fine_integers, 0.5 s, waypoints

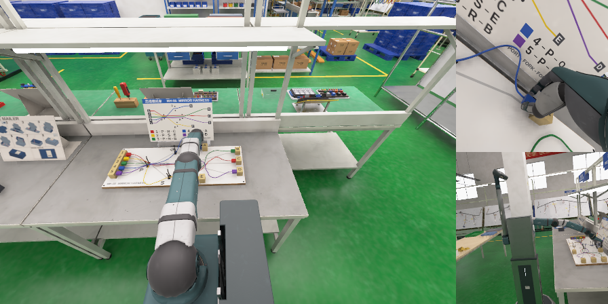R 121 -788 867, 4 -2 -100, 0 -100 2, 7, tips 17 31 124, 16 61 126, 7 45 62. Base. Head -92 46. Camera -61 91 1710, -2 -70 -72, -100 3 0
12082,-78778,86714,31250,4,642,677,1690,3146,12380,1620,6136,12558,659,4510,6218,0,0,0,-15997,7982

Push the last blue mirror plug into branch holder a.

10190,-78088,86395,31300,-289,620,0,2027,6626,10670,2302,2504,10549,657,4512,6210,6,0,7,-15978,7983
